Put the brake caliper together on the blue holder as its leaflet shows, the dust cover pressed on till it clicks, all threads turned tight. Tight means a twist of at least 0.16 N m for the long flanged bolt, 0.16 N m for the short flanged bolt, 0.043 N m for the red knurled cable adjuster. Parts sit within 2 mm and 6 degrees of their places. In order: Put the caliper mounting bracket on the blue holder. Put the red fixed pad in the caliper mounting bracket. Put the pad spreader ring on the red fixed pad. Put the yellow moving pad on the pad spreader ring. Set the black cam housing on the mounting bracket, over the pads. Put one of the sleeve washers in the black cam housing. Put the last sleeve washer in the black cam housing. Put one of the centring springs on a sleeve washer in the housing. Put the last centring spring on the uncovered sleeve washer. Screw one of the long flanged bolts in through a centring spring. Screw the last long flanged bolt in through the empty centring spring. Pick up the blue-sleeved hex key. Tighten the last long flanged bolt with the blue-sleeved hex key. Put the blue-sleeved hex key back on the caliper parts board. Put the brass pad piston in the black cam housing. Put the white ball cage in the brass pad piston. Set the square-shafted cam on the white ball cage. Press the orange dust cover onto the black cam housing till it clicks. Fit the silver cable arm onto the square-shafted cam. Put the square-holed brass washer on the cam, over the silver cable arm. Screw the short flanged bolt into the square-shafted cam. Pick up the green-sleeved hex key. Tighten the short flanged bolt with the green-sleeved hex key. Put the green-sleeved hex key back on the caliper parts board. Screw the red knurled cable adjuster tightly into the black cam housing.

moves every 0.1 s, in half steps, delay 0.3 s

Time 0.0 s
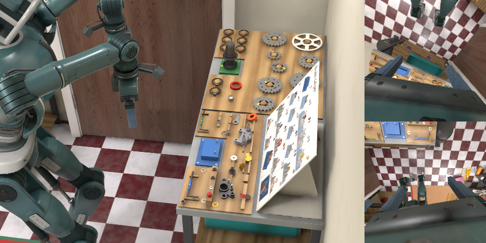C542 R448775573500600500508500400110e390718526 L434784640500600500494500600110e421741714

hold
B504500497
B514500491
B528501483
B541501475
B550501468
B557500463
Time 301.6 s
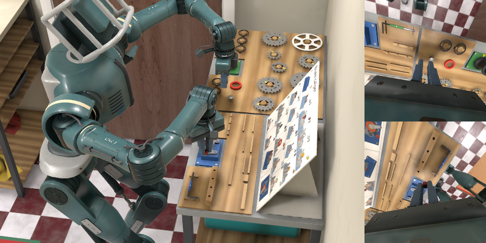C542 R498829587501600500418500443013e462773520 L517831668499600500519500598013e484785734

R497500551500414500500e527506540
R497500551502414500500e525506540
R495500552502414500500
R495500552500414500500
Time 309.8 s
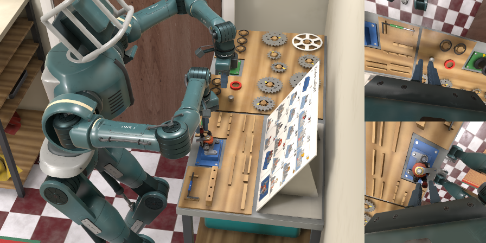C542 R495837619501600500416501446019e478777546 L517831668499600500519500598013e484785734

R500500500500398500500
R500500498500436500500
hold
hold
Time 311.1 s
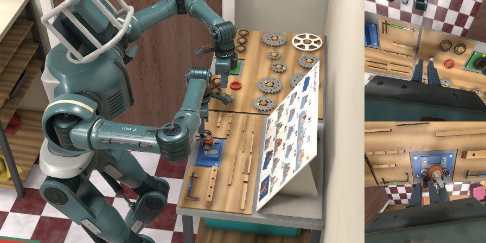C542 R496837619501600500501500400014e478780545 L517831668499600500519500598013e484785734

R500500500500546500500
R500502500500586500500
R500502500500606500500e498486500
R500502500500608500500 Le498492502
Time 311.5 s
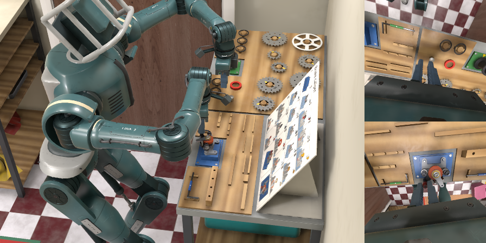C542 R496837619501600500493500400012e478780546 L517831667499600500519500598013e484785734

R500502500500608500500
R500502500500608500500
R500502500500608500500
R500502500500610500500
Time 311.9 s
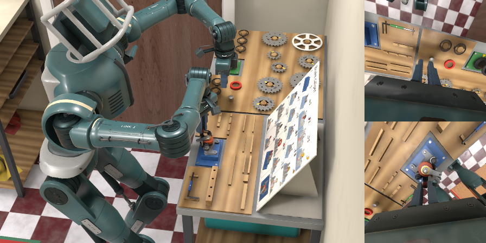C542 R496837619501600500425501434012e478777546 L517831668499600500519500598013e484785735

R500502500500610500500
R500502500500608500500
R500502500500608500500
R500502502500608500500
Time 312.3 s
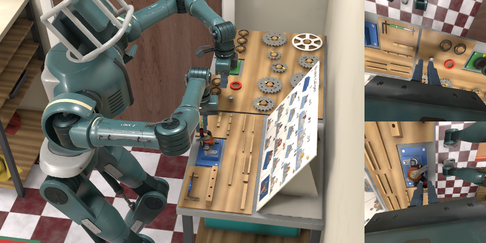C542 R496837619501600500401501512012e478775546 L517831668499600500519500598013e484784735

R502502500500608500500
R502502500502608500500e496484503
R502502500500610500500
R502500500500610500500
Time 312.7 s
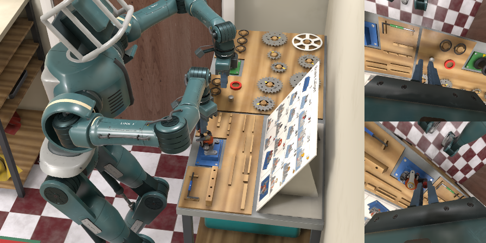C542 R495837619501600500441501581012e477774546 L517831667499600500519500598013e484784735

R502500500500610500500
R502500500500608500500
R502500500500608500500
R502500500500610500500
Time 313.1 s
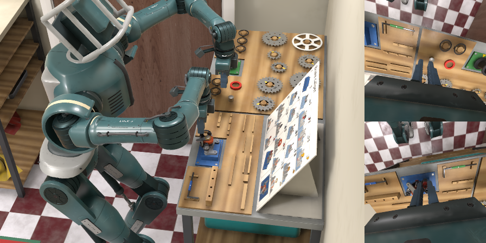C542 R495837619501600500521500598013e477770547 L517831668499600500519500598013e484785735

R502500500500608500500e495476505
R500500498500600500510
R500500498500564500506
hold
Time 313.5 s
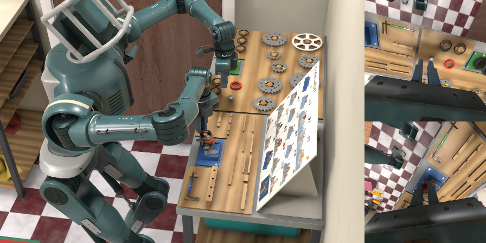C542 R495837619500600500586500551013e476768548 L517831668499600500519500598013e484785735

hold
R500500502500492500500
R500500502500454500500
R500500500500412498500
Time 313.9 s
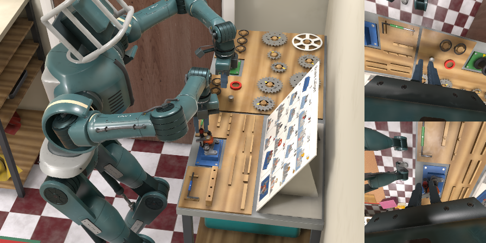C542 R495837619500600500599500515019e476764548 L517831667499600500519500598013e484785734

R500500498500394498500
R500500500500392500500
R500500500498392500500
R500500500498392500500
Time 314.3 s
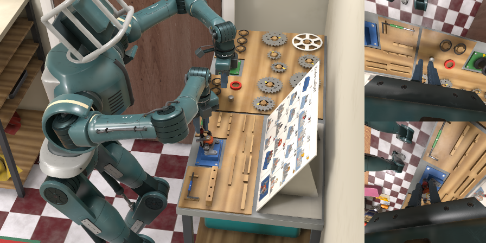C542 R495837619501600500583499556019e476766548 L517831668499600500519500598013e484785735

R500500500500390500500
R502500500500392500500
R500500500500392500500
R500502500500392500500
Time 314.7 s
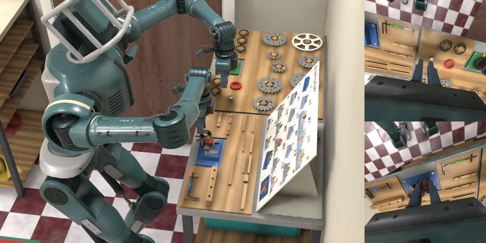C542 R495837619501600499514500599019e477770547 L517831668499600500519500598013e484785735

R500500500500390500500
R500500500500392500500e499504496
R500500500500392500500
R500500500500392500500
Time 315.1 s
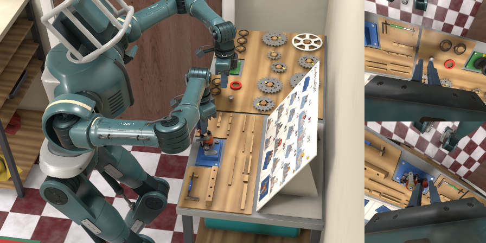C542 R496837619501600500437501577019e477774546 L517831668499600500519500598013e484785735

R500500500500392500500
R500500500500390500500
R500502500500390500500
R500502500500392500500
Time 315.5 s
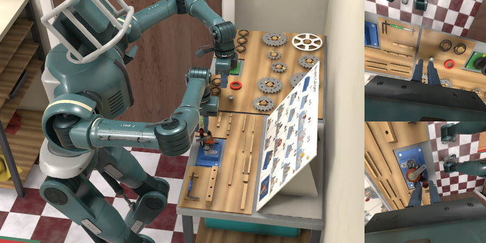C542 R496837619501600500400501506019e477775546 L517831668499600500519500598013e484785735

R500500502500392500500
R500500500500398500500
R500500500500438500500
R500500500500478500500
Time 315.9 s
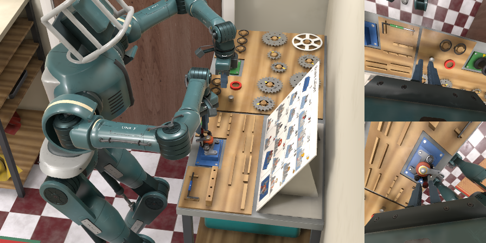C542 R496837619501600500429501430019e478778545 L517831668499600500519500598013e484785735

hold
hold
R500500500500456500500e500494502
R500500500500416500500
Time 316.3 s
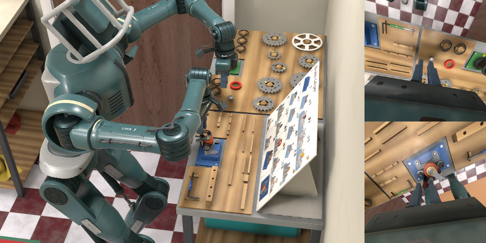C542 R496837619501600500461501408019e478780545 L517831668499600500519500598013e484785734

R500500500500440500500
R500500500498478500500
hold
hold
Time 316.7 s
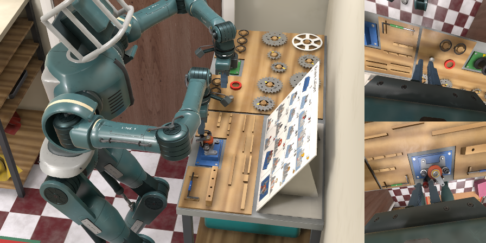C542 R496837619501600500497500400019e478779545 L517831668499600500519500598013e484784734

R500500500500502500488
hold
hold
hold
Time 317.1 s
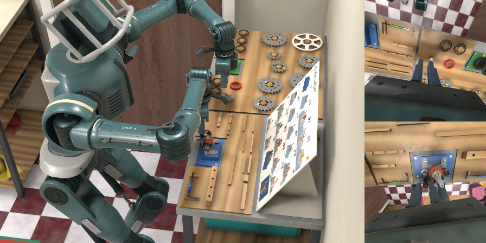C542 R496837619500600499501499400019e478779546 L517831668499600500519500598013e484785735

R500500500502508500500
R500500500502546500500
R500500500500586500500
R500502500500604500500
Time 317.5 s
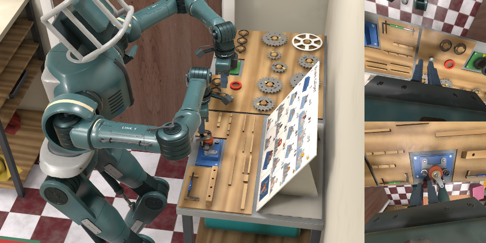C542 R496837619501600499500499400012e478779546 L517831668499600500519500598013e484785735

R500500500500608500500
R500500500500608500500
R500502500500608500500e498486500
R500502500500610500500
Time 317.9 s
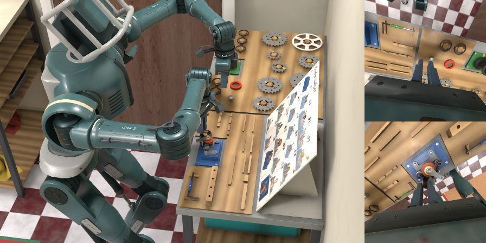C542 R496837619501600500440500420012e478779546 L517831668499600500519500598013e484785735

R500500502500610500500
R500500502500608500500
R500502502500608498500
R500502502500608498500
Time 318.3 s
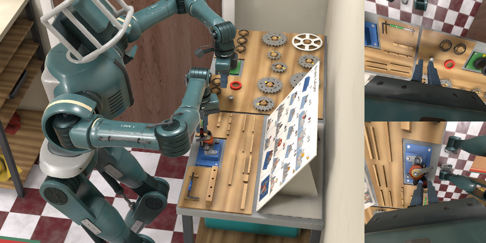C542 R495837619500600500400500491012e478776546 L517831668499600500519500598013e484785735

R502500500502608500500
R502500500502608500500
R502500500500610500500e499484506
R502500500500610500500
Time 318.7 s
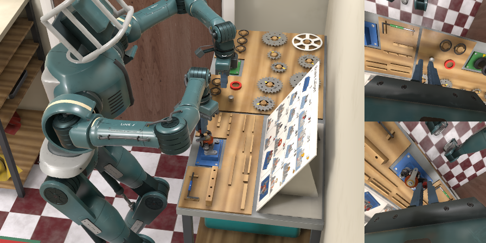C542 R495837619501600500426501567012e477774546 L517831667499600500519500598013e484785734

R502502500500608500500
R502502500500608500500
R502500500500610500500
R502500500500610500500e497480505
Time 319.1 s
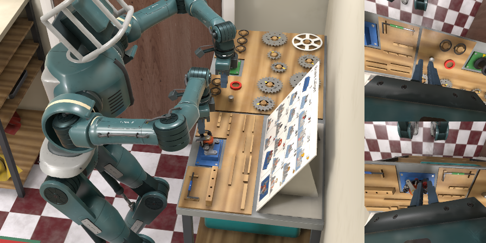C542 R495837619501600500500500600012e477772546 L517831668500600500519500598013e484785735

R502500498500608498500
R502500498500608498500
R500500498500602500510
R500500500500562500507
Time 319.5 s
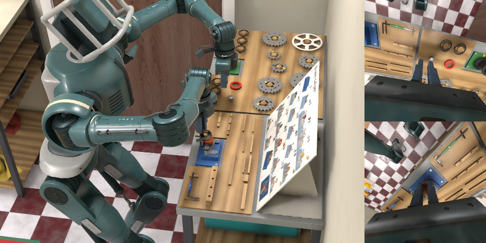C542 R495838619501600500574500568012e477769547 L517831668499600500519500598013e484785735

R500500500500522500500
hold
R500500500500492500500
R500500500500452500500
